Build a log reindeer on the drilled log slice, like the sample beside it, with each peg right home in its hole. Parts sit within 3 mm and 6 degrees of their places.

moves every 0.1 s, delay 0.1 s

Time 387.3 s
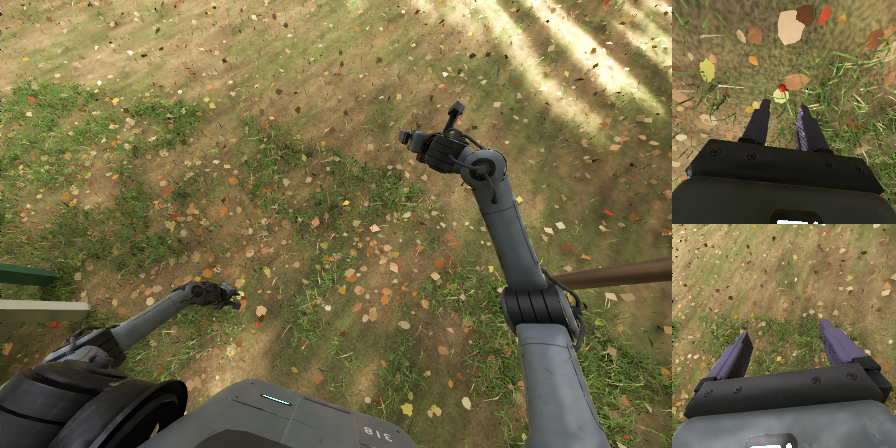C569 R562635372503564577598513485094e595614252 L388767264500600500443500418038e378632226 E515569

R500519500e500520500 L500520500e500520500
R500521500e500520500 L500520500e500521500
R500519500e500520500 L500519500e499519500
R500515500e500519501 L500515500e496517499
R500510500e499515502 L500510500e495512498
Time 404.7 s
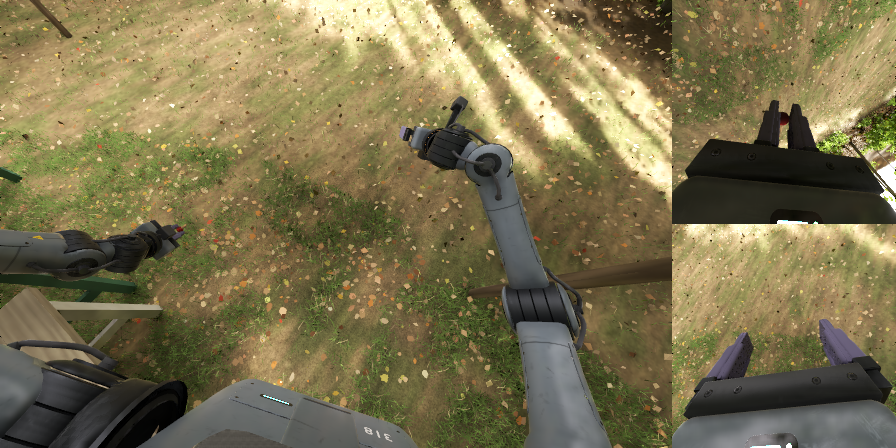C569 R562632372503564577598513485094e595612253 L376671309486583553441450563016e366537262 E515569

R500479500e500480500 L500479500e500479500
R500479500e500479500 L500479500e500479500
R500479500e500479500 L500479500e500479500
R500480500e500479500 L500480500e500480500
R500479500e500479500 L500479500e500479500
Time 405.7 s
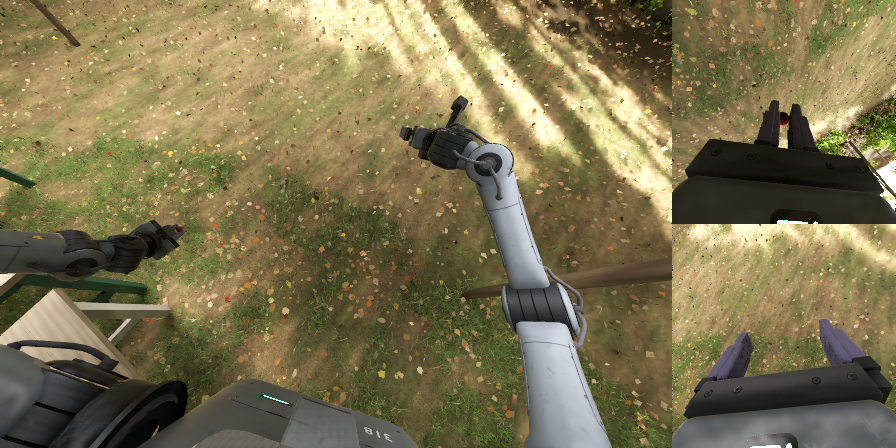C569 R562632372503564577598513485094e595612253 L376671309486583553441450563016e366537262 E515569

R500478500e500479500 L500478500e501477500
R500479500e500480500 L500480500e500479500
R500481500e500480500 L500481500e499481499
R500481500e500480500 L500480500e500480499
R500481500e500481500 L500480500e500480500
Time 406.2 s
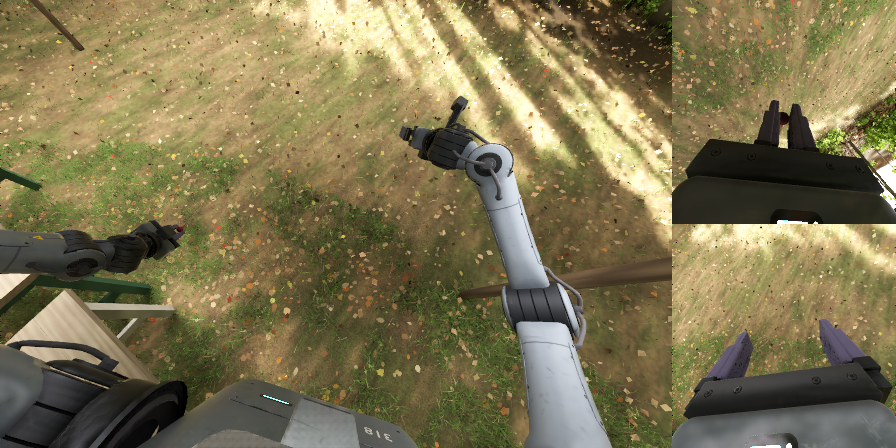C569 R562632372503564577598513485094e595612253 L376671309486583553441450563016e366537262 E515569

R500480500e500480500 L500481500e500480500
R500481500e500480500 L500482500e499481500
R500484500e500481499 L500484500e498484500
R500488500e500484498 L500487500e497488500
R500492500e500489499 L500491500e498491500
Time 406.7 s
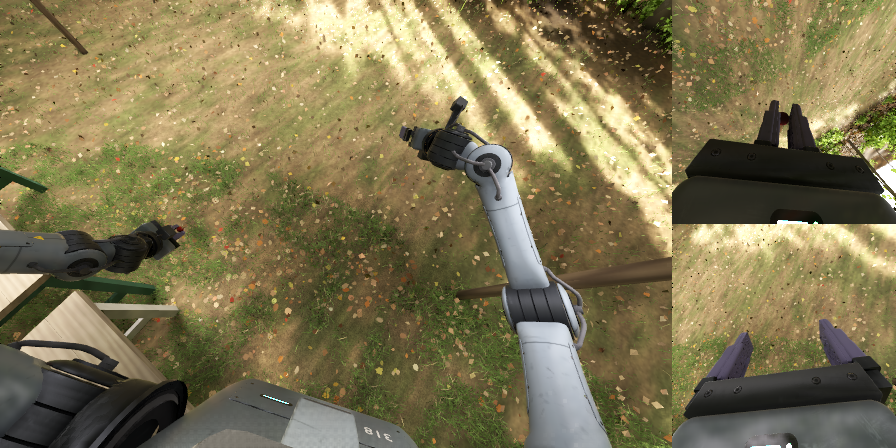C569 R562633372503564577598513485094e595613252 L376672309486583553441450563016e365539262 E515569

R500495500 L500495500
hold
hold
hold
hold
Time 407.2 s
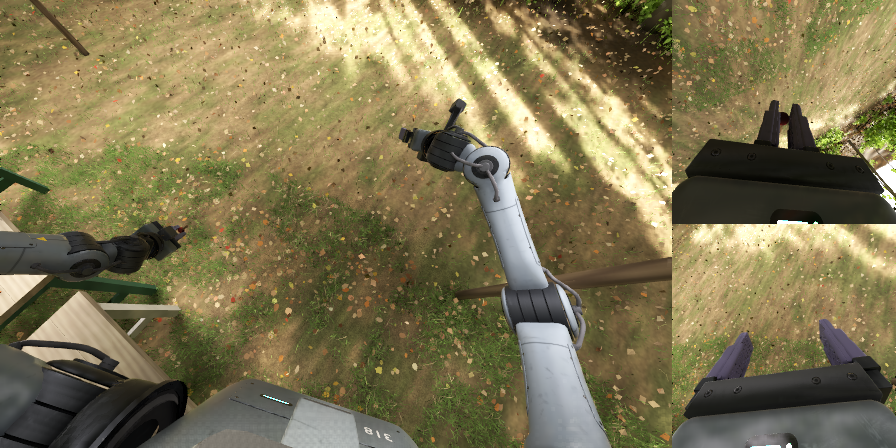C569 R562634372503564577598513485094e595614252 L376673309486583553441450563016e365540262 E515569

hold
B498501500
B494502500
B489504500
B485505500
B480507500
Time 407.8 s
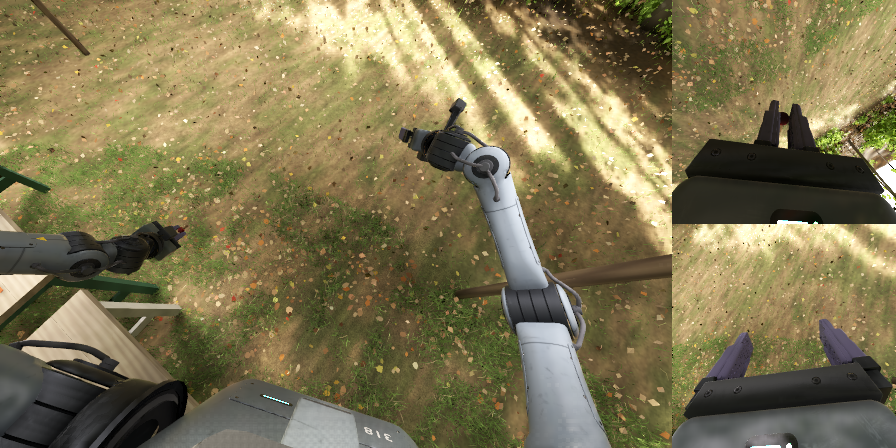C569 R562633372503564577598513485094e595614252 L376673309486583553441450563016e365540262 E515569

B475509500
B471511500
B467512500
B463513500
B459515501
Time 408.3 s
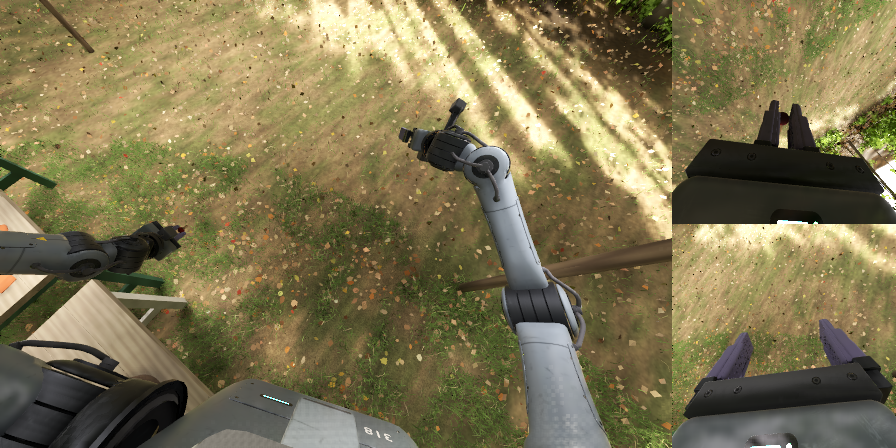C569 R562633372503564577598513485094e595614252 L376673309486583553441450563016e365540262 E515569

B455516501
B452518500
B448519500
B446520500
B443521500
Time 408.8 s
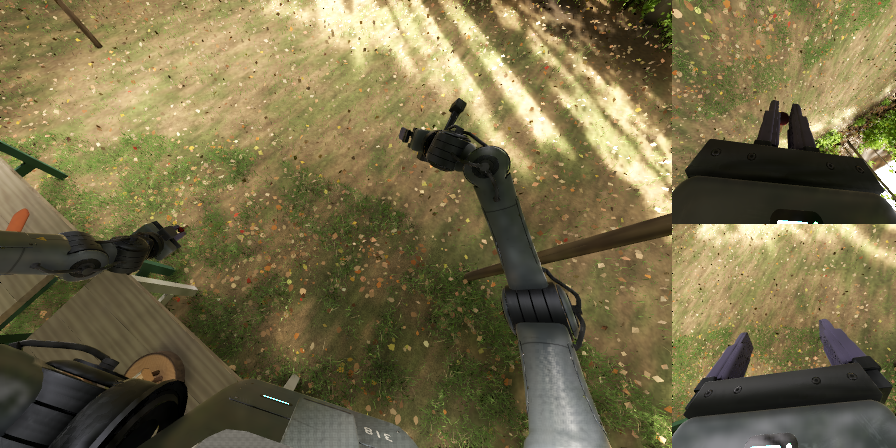C569 R562633372503564577598513485094e595614252 L376673309486583553441450563016e365540262 E515569

B440522500
B437522501
B435523501
B434524500
B434524500
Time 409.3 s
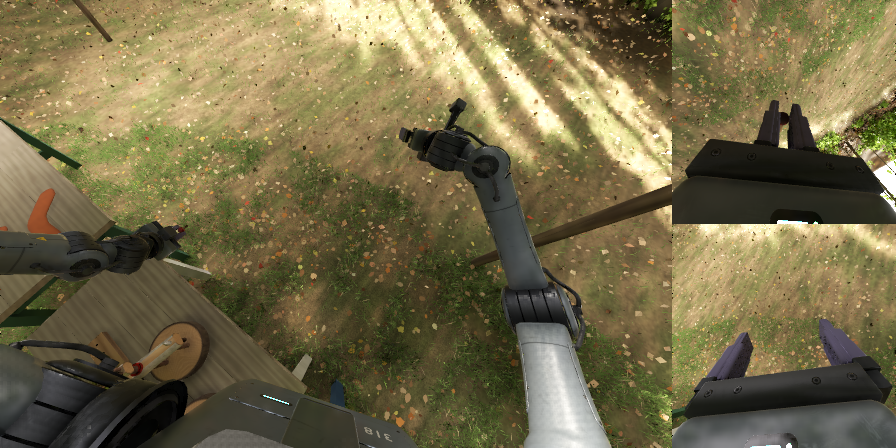C569 R562633372503564577598513485094e595614252 L376673309486583553441450563016e365540262 E515569

B432524500
B431525500
B431525501
B431525501
B431525500
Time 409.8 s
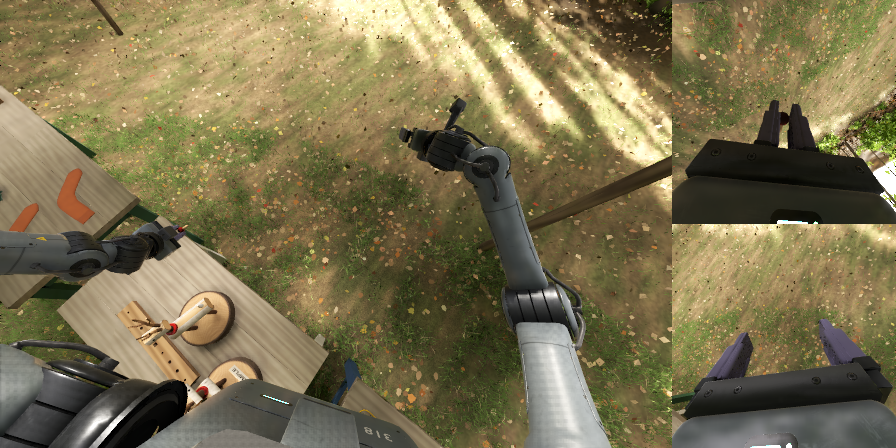C569 R562633372503564577598513485094e595614252 L376673309486583553441450563016e365540262 E515569

B432525500
B433524500
B434524500
B436523501
B438523501
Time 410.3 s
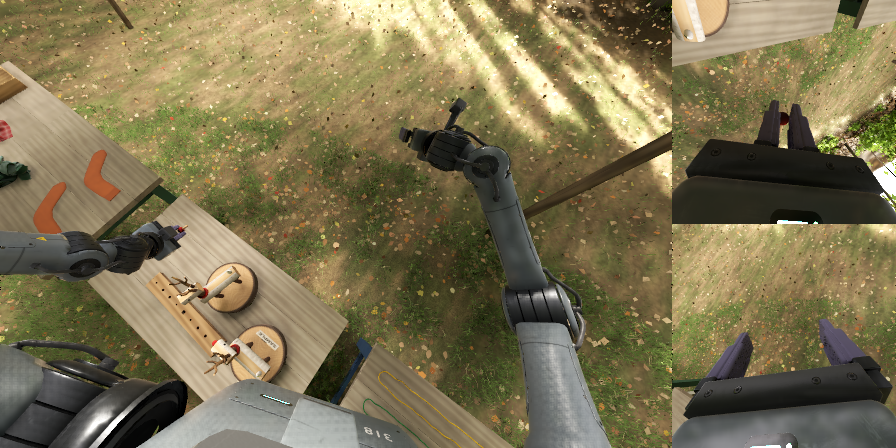C569 R562634372503564577598513485094e595614252 L376673309486583553441450563016e365540262 E515569

B440522500
B443521500
B445519500
B448518500
B451518500
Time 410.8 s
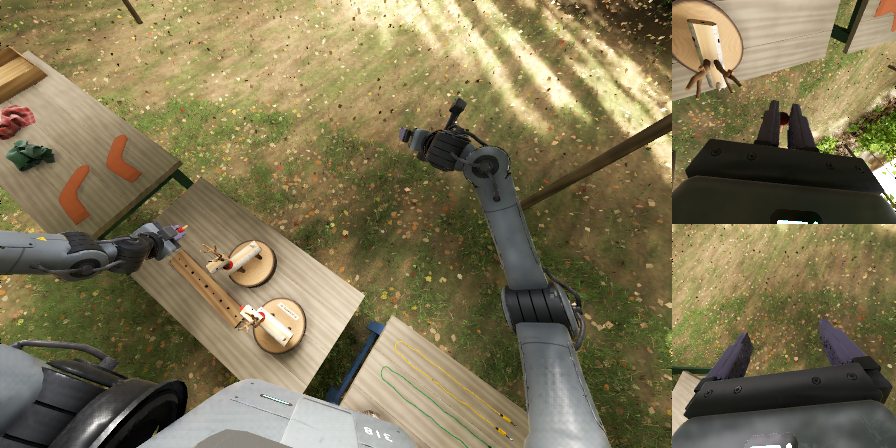C569 R562634372503564577598513485094e595614252 L376673309486583553441450563016e365540262 E515569

B455517501
B459515501
L501500501 B463513500
B467512500
B471511500
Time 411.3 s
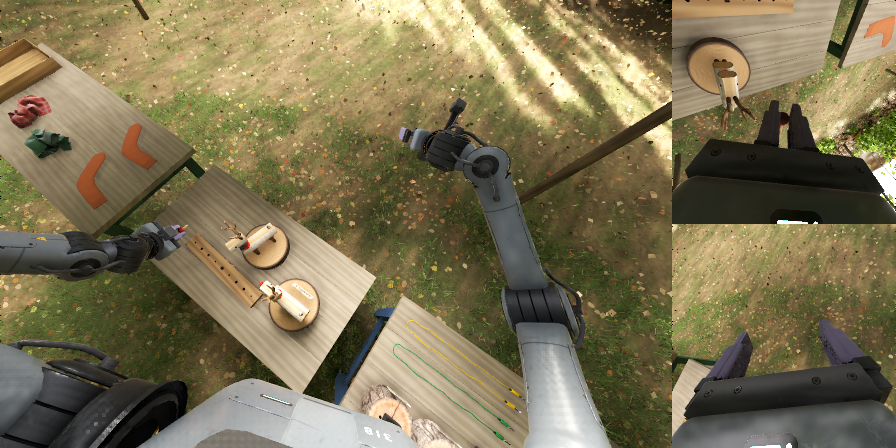C569 R562633372503564577598513485094e595614252 L376673309486583553441450563016e365540262 E515569

B475509500
B480507500
B485505500
B489504500
B494502500
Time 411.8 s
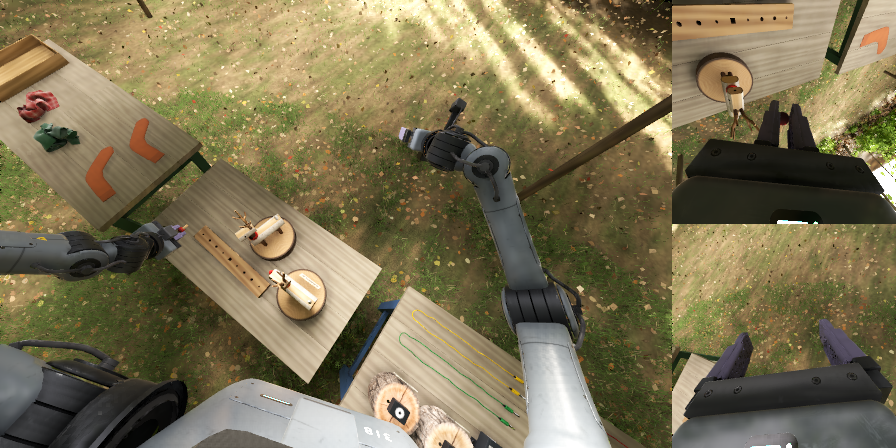C569 R562633372503564577598513485094e595614252 L376673309486583553441450563016e365540262 E515569

hold
hold
hold
hold
L504507499
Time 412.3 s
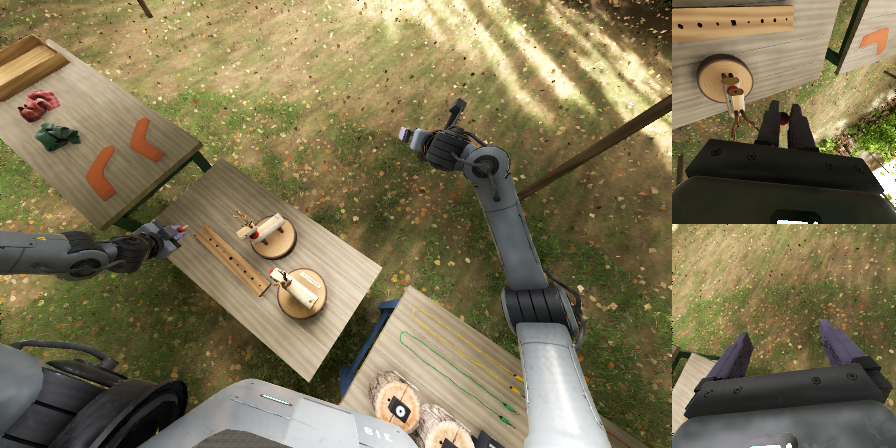C569 R562633372503564577598513485094e595614252 L376673309486583553441450563016e365540262 E515569

L508517498
L512530497500501500500
L516541497
L518549496500501500500
L517552495
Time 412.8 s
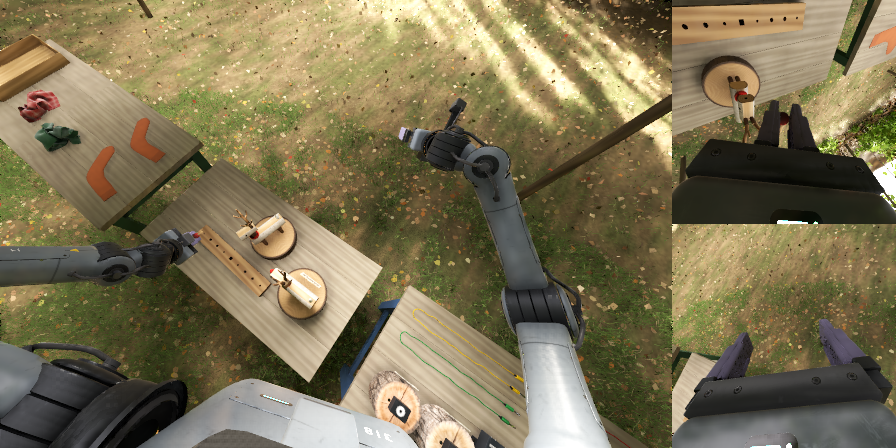C569 R562633372503564577598513485094e595614252 L383691308487583554442450564016e356565254 E515569

L515552496
L514550498500501499500
L515542501
L515531503
L513518505
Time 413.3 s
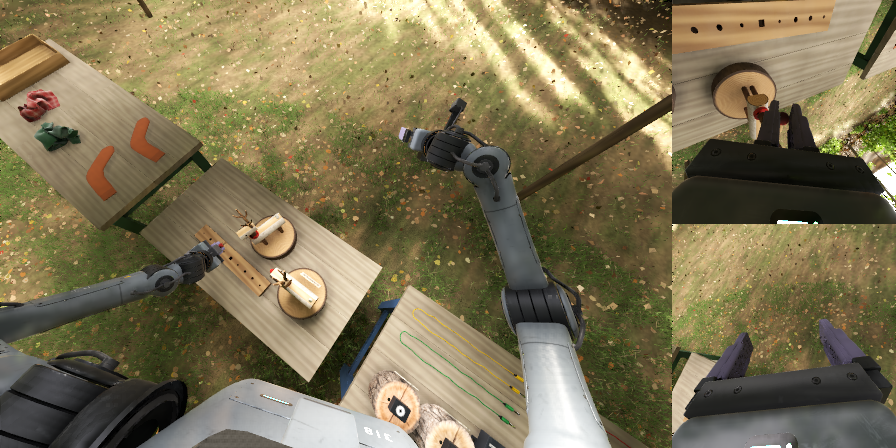C569 R562633372503564577598513485094e595614252 L391715308488584554443450565016e357600236 E515569

L509507506
L504501504
hold
hold
hold
L500502502500500500509
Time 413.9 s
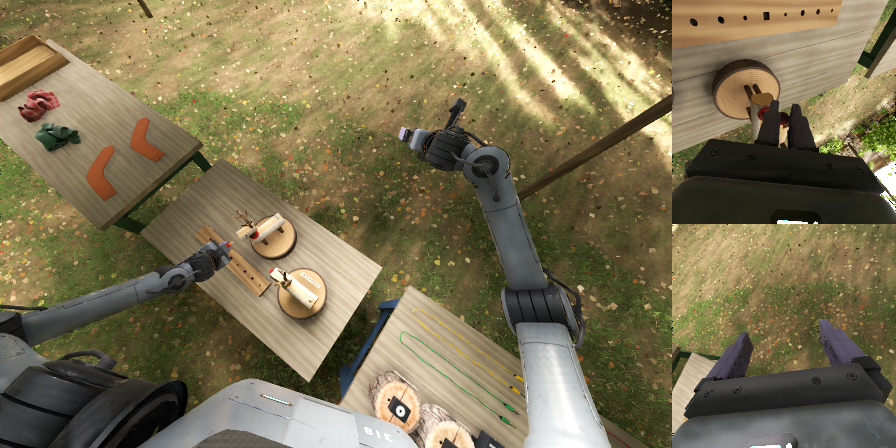C569 R562633372503564577598513485094e595614252 L393717309488584554443450565016e359604235 E515569

L499506505
L499511508500501500500
L499514511
L500513511500500500509
L502509509
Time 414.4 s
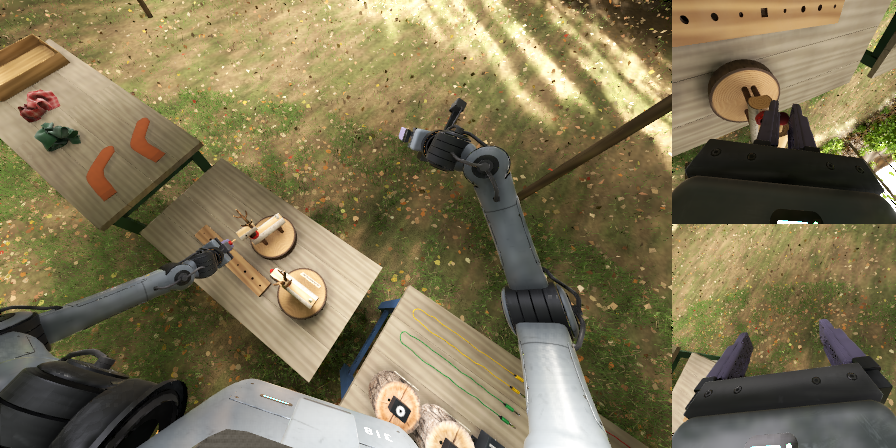C569 R562633372503564577598513485094e595614252 L393723314488584554443450565017e362611235 E515569

L503504506500500500509
L502501503
hold
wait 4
L501500500
hold
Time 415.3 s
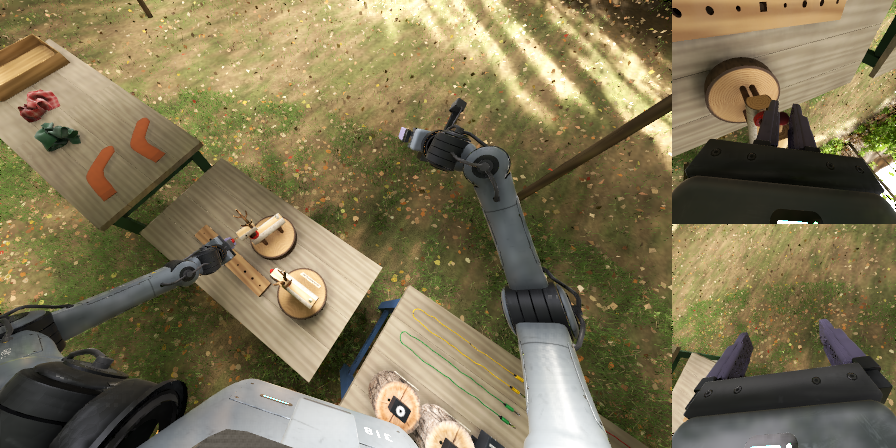C569 R562633372503564577598513485094e595614252 L394724316488584554443450565017e363613235 E515569

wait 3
L501500501
L502500502
L502500503500501501500
L502500503
L503501502500500500500
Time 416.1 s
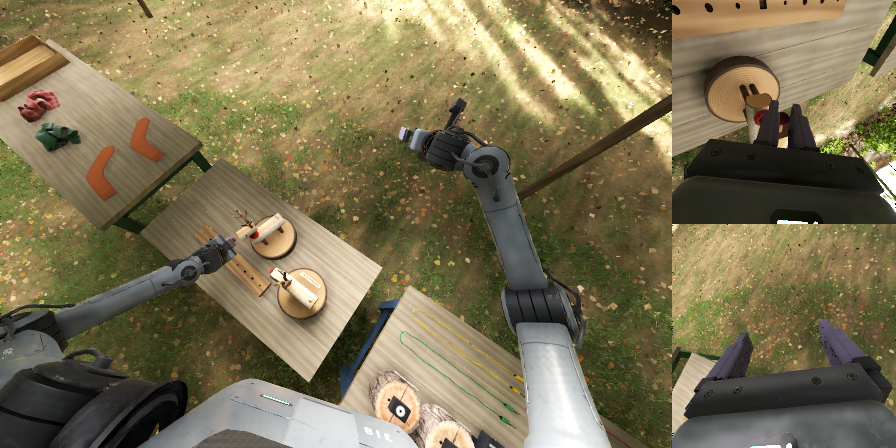C569 R562633372503564577598513485094e595614252 L395724317488583554444450566017e364613236 E515569

L503501502
L502500502
L501500502
L501500501
hold
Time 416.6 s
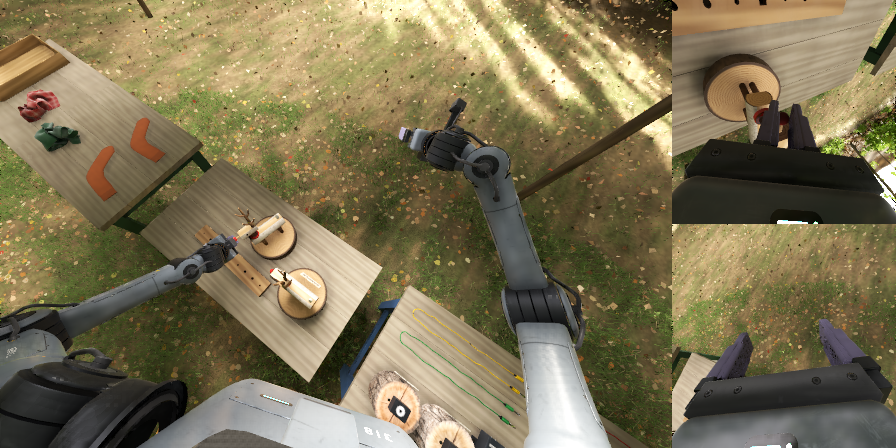C569 R562633372503564577598513485094e595614252 L396724318488584554444450566017e364614236 E515569

hold
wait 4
L499500499
hold
L499500499
hold
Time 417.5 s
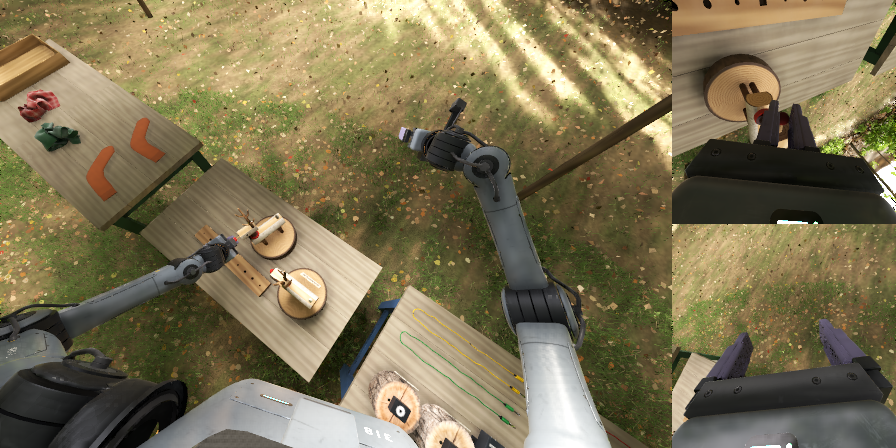C569 R562633372503564577598513485094e595614252 L395724317488583554444450566017e364614236 E515569

hold
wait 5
L500501500
hold
L499500499
L499500499
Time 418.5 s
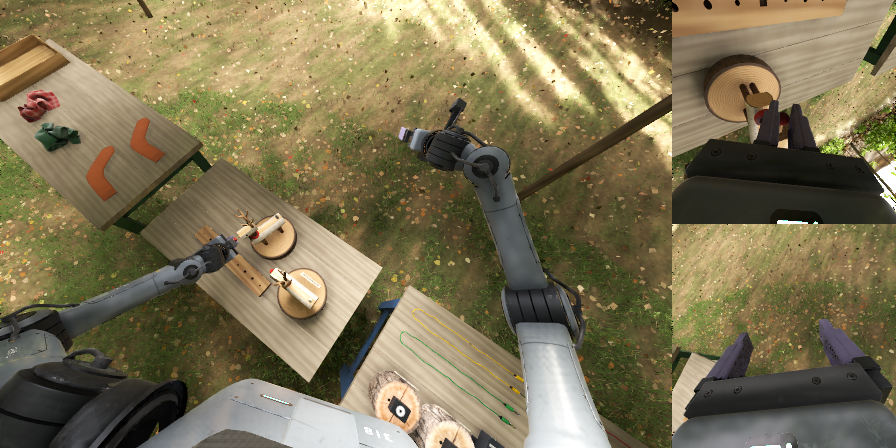C569 R562633372503564577598513485094e595614252 L395724317488583554444450566017e364614236 E515569

hold
hold
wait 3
L499500499
hold
L499500499
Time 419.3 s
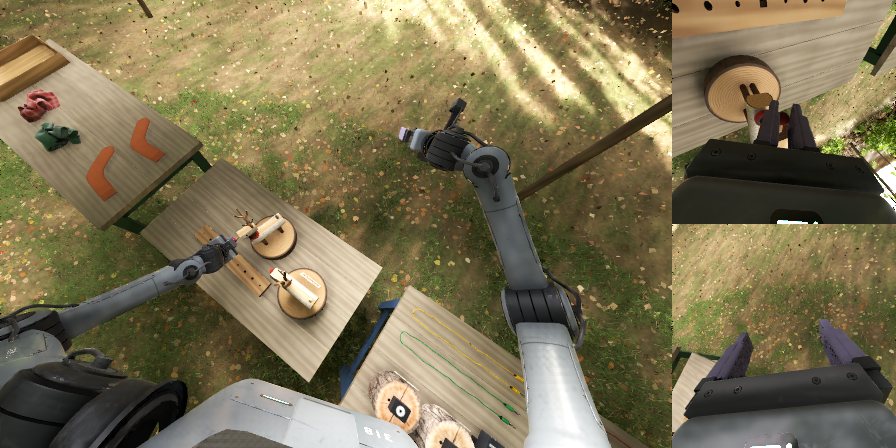C569 R562633372503564577598513485094e595614252 L395724317488583554444450566017e364614235 E515569

L499500499
L499501498
L500502497
L502502496
L502502496
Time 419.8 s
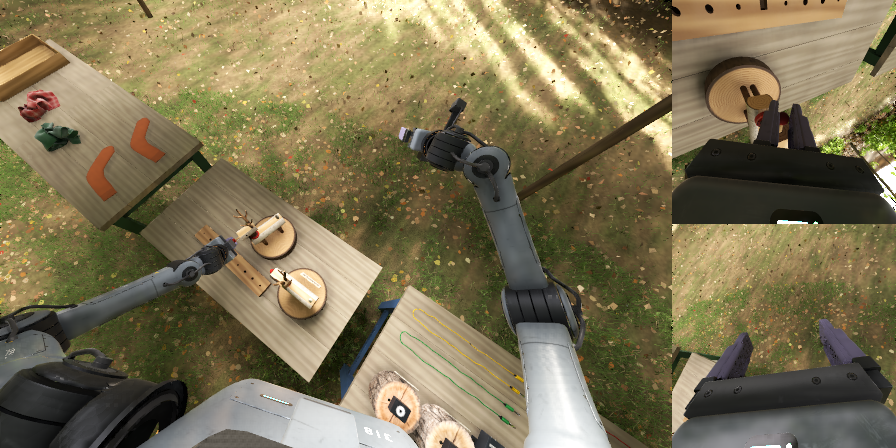C569 R562633372503564577598513485094e595614252 L395725316488584554444450566017e364614235 E515569

L502502497
hold
hold
L500500500
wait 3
L499499501
L499498503
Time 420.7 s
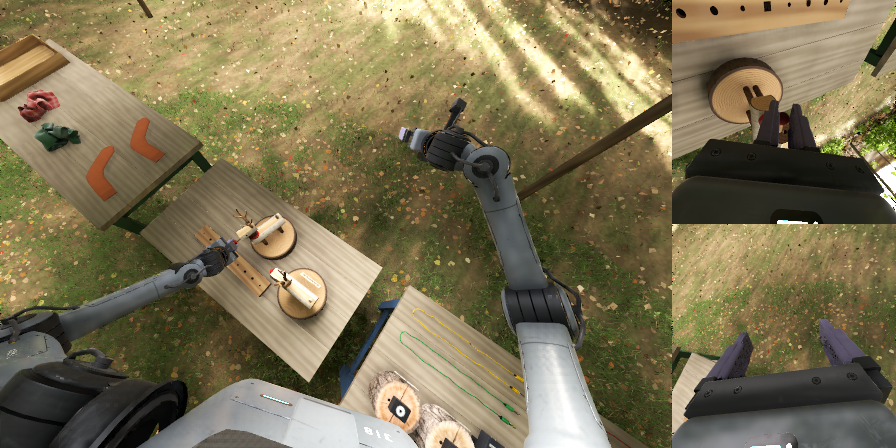C569 R562633372503564577598513485094e595614252 L395725315488583554444450566017e364614235 E515569

L499497504
L499497503
L499498502
hold
hold
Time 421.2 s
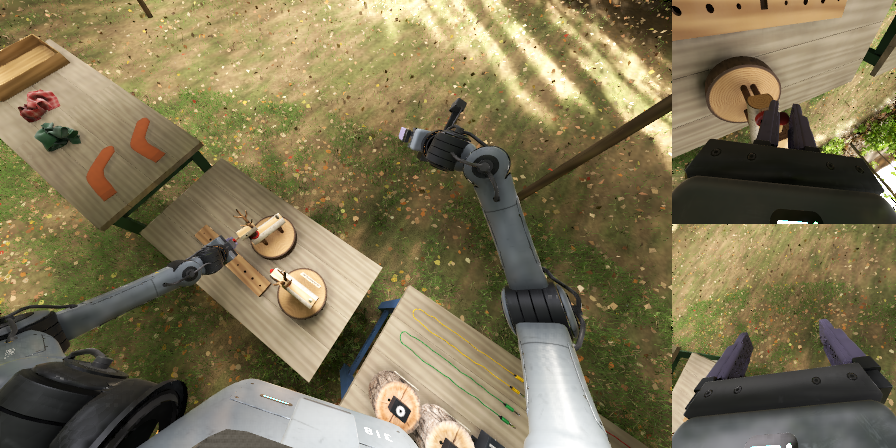C569 R562633372503564577598513485094e595614252 L395724316488583554444450566017e364614235 E515569

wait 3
L500500501
L501500501
L502500501
L502500501
L501500502
L501500502
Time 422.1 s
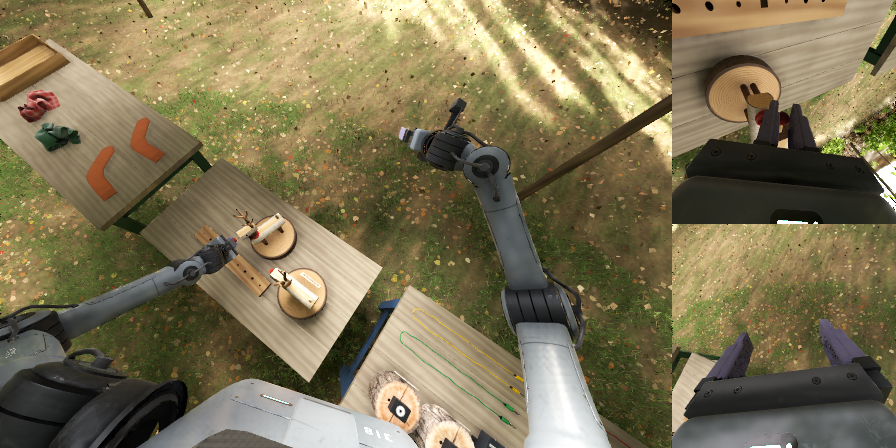C569 R562633372503564577598513485094e595614252 L396724317488584554444450566017e364614235 E515569

hold
hold
hold
hold
hold
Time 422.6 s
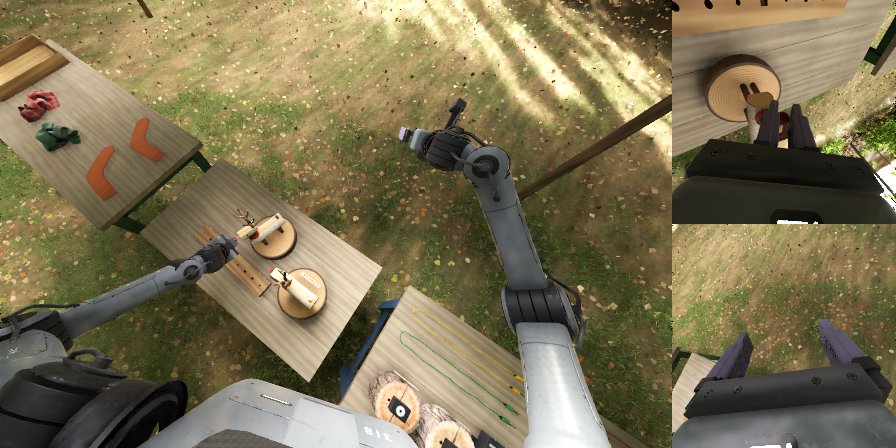C569 R562633372503564577598513485094e595614252 L396724317488584554444450566017e364615235 E515569

hold
hold
L501499500
hold
L500500500
L499500500
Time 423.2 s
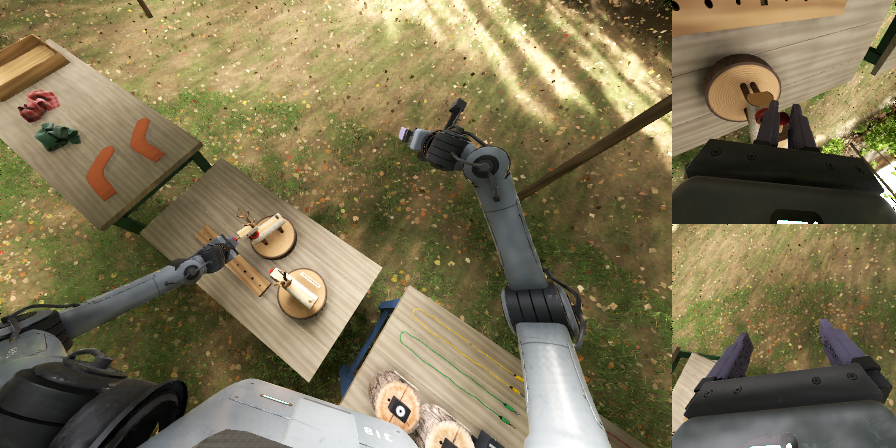C569 R562633372503564577598513485094e595614252 L396724317488583554444450566017e364614236 E515569

hold
L500499499
hold
hold
hold
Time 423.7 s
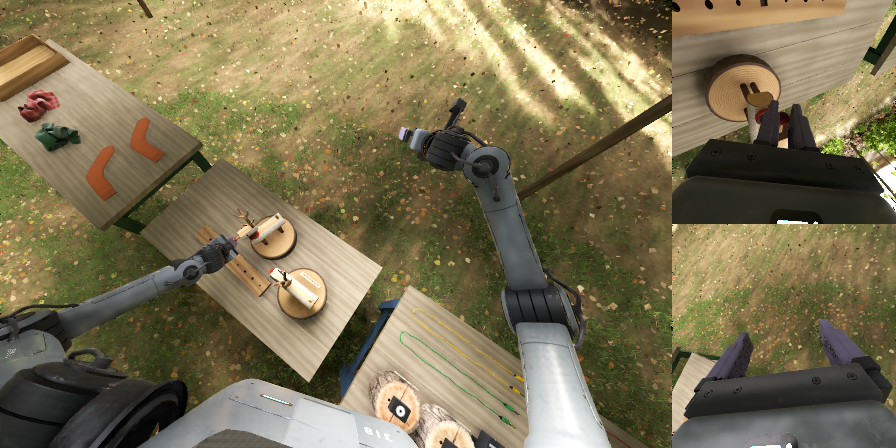C569 R562633372503564577598513485094e595614252 L396724317488583554444450566017e364614235 E515569

hold
hold
hold
hold
L499501500
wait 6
L500501500
hold
hold
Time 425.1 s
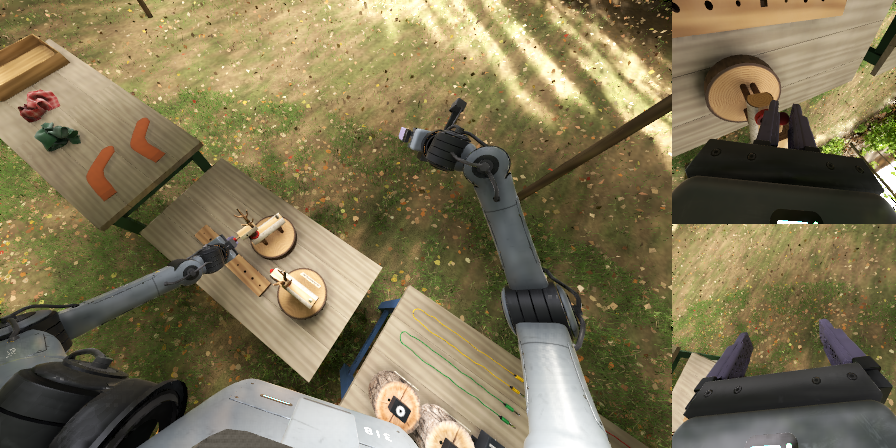C569 R562633372503564577598513485094e595614252 L395724317488584554444450566017e364614235 E515569

hold
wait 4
L499500499
hold
L499499499
hold
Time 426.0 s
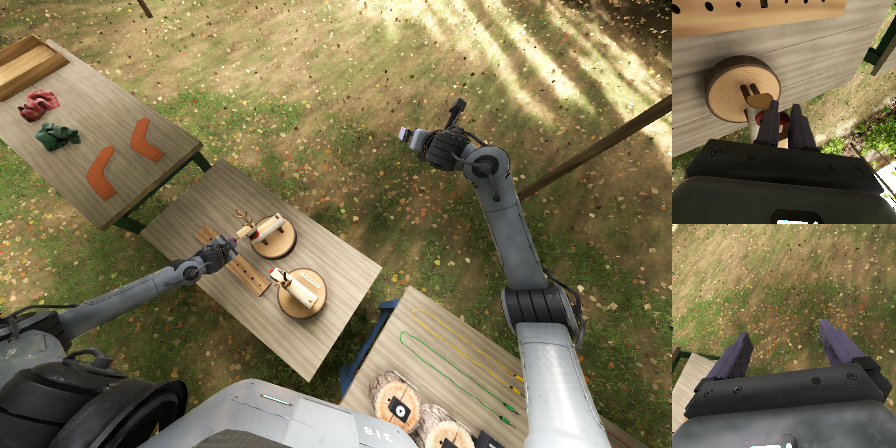C569 R562633372503564577598513485094e595614252 L395724317488583554444450566017e364614235 E515569

L499500499
L499500499
hold
L500499499
hold
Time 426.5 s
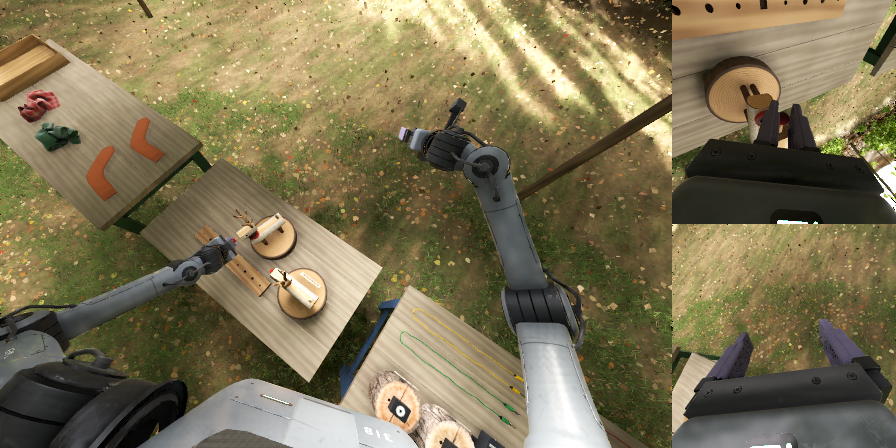C569 R562633372503564577598513485094e595614252 L395724316488583554444450566017e364614235 E515569

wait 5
L501500500
hold
L501500500
hold
hold
hold
L500500501
hold
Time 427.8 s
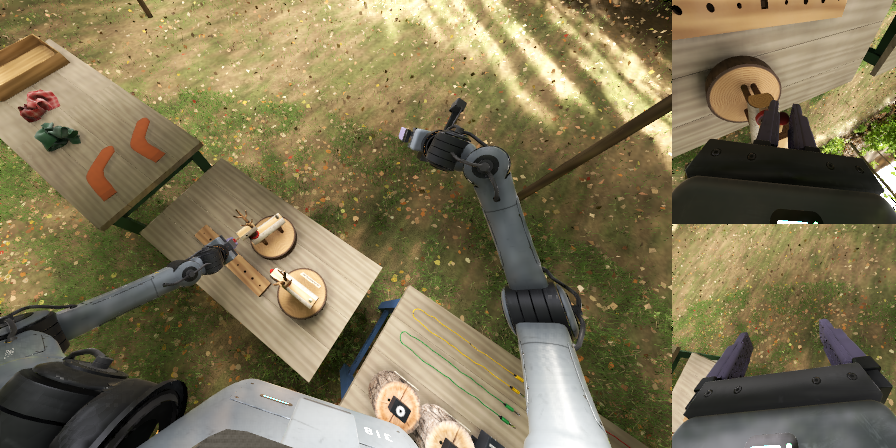C569 R562633372503564577598513485094e595614252 L395724316488583554444450566017e364614235 E515569

L501500500
L501500500
hold
L501500501
L501500501
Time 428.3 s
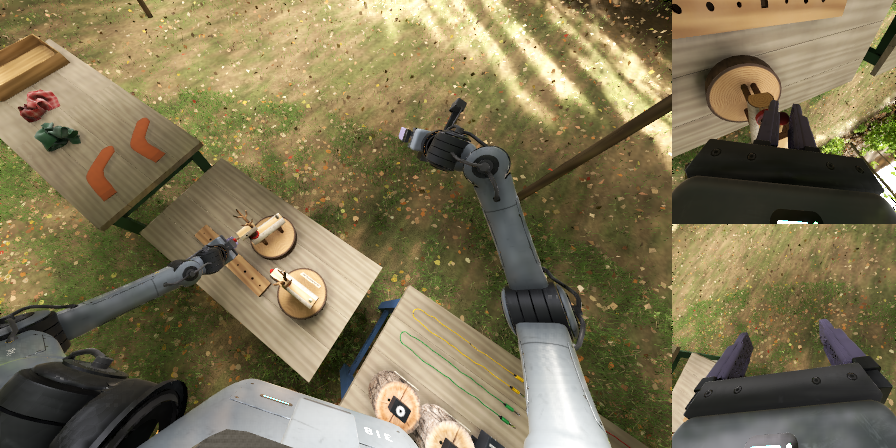C569 R562633372503564577598513485094e595614252 L396724316488583554444450566017e364614235 E515569

L501500501
hold
L501500501
L501500501
L501500501
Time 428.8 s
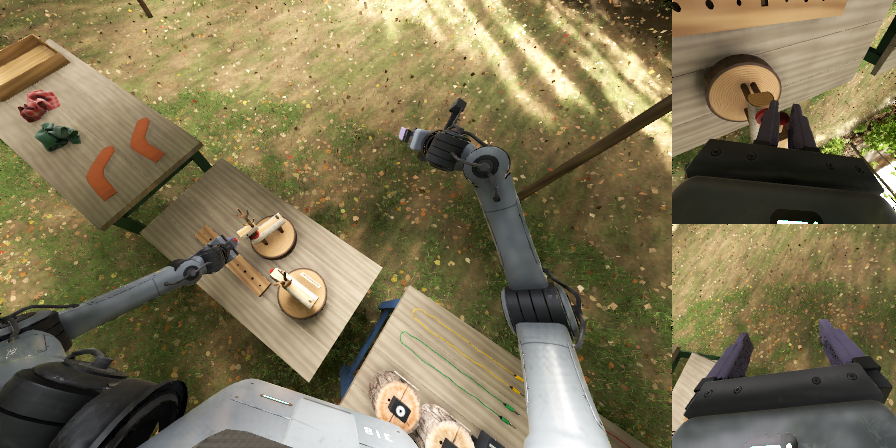C569 R562633372503564577598513485094e595614252 L396724317488584554444450566017e364614235 E515569

hold
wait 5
L499500499
hold
L499500499
L499500499
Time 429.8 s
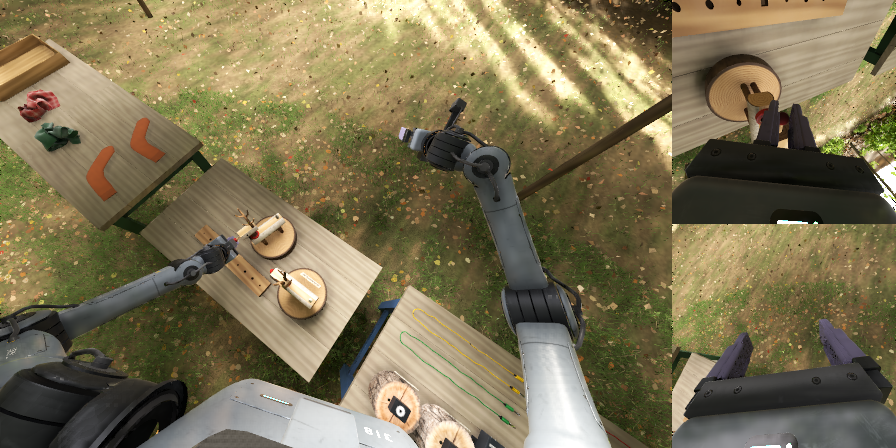C569 R562633372503564577598513485094e595614252 L396724317488583554444450566017e364614235 E515569

L499500499
L499500499
L499500499
L498500499499499501500
L498500498498497502500
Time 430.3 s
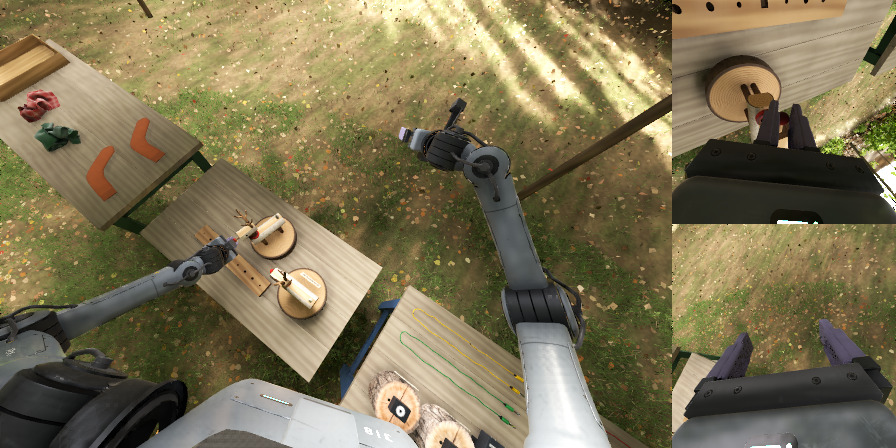C569 R562633372503564577598513485094e595614252 L395724316488584554444450566017e364614235 E515569

L500500498497495503500
L500500499496493504500
L500499500497494504500
L500499500498496503500
L500500499498498502500
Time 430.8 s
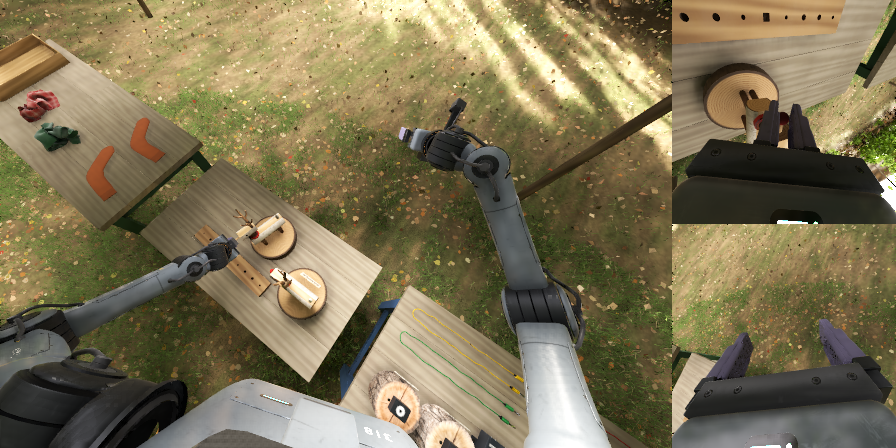C569 R562633372503564577598513485094e595614252 L395724316478585547441450563017e366617236 E515569

hold
hold
hold
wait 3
L500500501
L501500501
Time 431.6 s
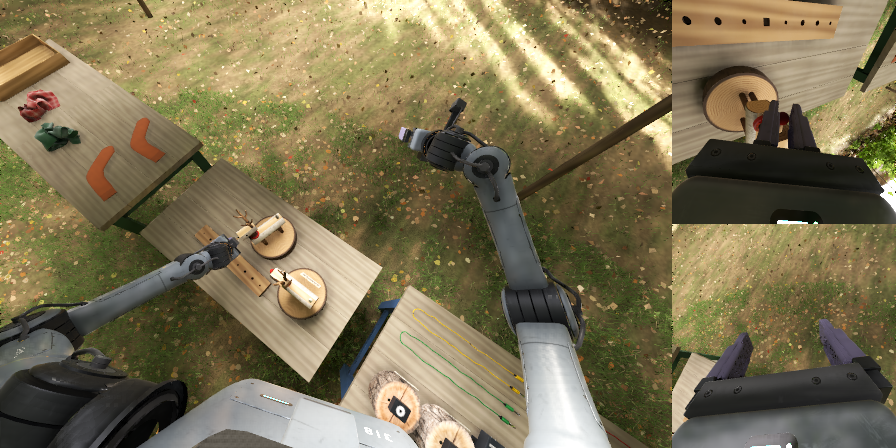C569 R562633372503564577598513485094e595614252 L395724315476586546441450563017e366617236 E515569

L501500501
L501500501
L501500501
L501500501
L501500501
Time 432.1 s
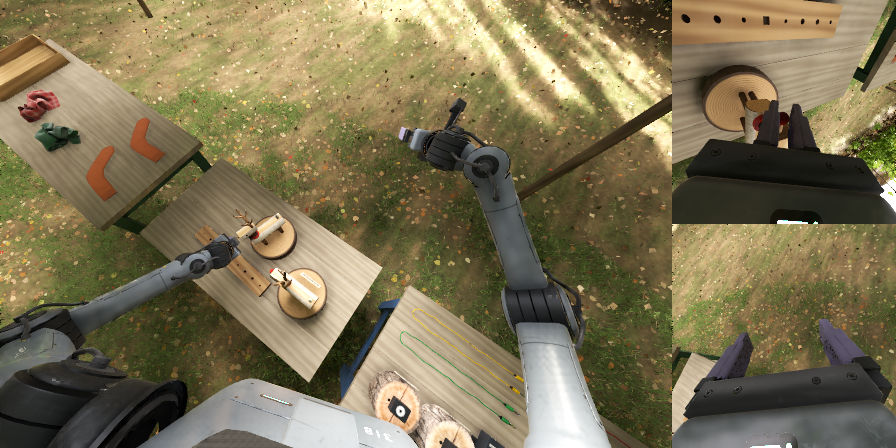C569 R562633372503564577598513485094e595614252 L395724316476586546441450563017e367618236 E515569

L502500501
L502500501
L501500501
L501500501
hold
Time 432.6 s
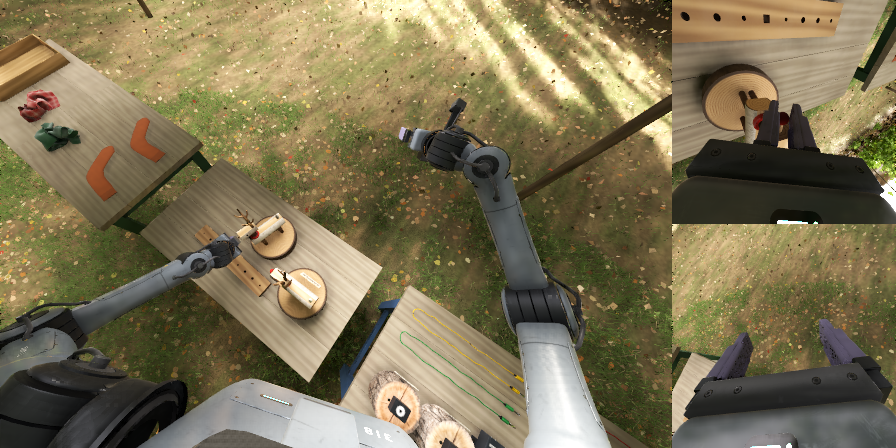C569 R562633372503564577598513485094e595614252 L396724317476586546441450563017e367618236 E515569

hold
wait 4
L501500501
hold
L501501501
L501501501
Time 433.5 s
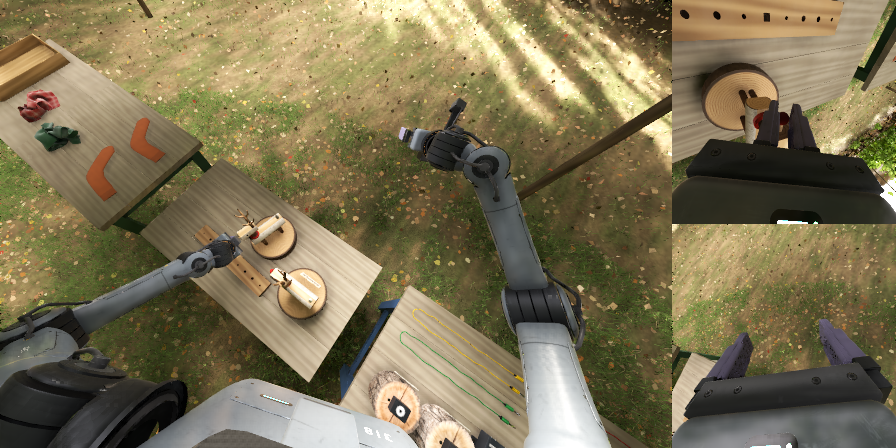C569 R562633372503564577598513485094e595614252 L397724317476586546441450563017e367619236 E515569

L502500501
L502499501
L501500501
L501500502
hold
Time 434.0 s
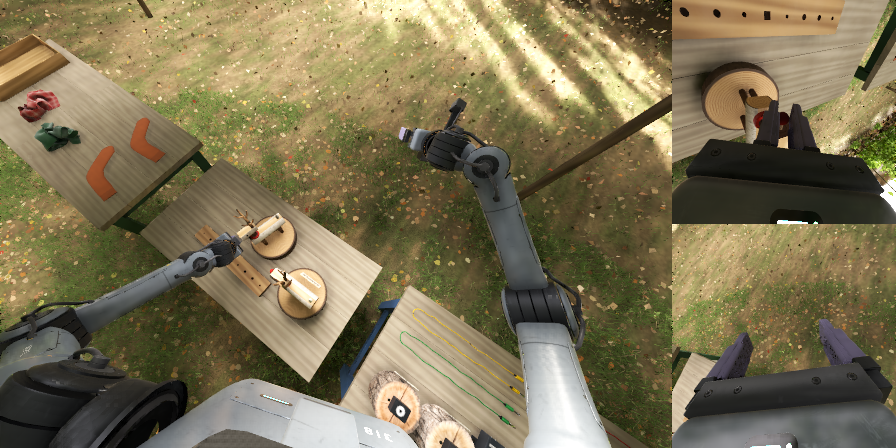C569 R562633372503564577598513485094e595614252 L397724318477586546441450563017e368619237 E515569

hold
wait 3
L501500501
L502500501
L502500501
L502500502
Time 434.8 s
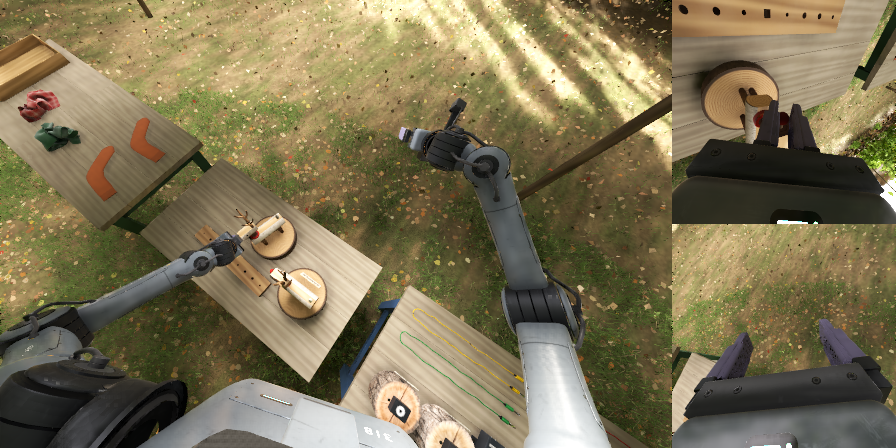C569 R562633372503564577598513485094e595614252 L398724318476586546441450563017e368620237 E515569

L502500502
L502500502
hold
L501500501
L501500501
